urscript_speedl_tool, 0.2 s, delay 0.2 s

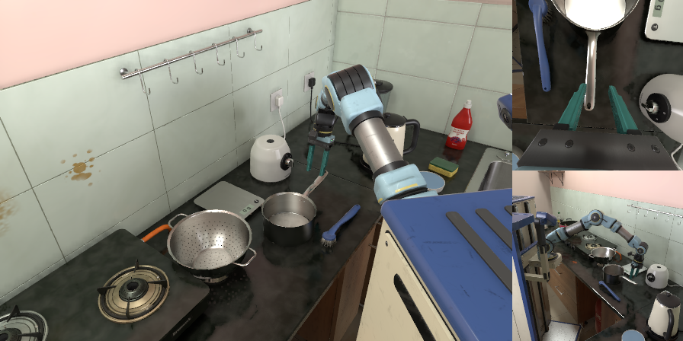R 194 731 1084, -12 98 -15, -79 0 62, 42. Camera 857, -1 56 83, 100 3 0

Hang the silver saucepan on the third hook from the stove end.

speedl(in_tool([0.057, -0.011, 0.011, 0.00, 0.00, 0.00]), a=5)
rq_move(120)
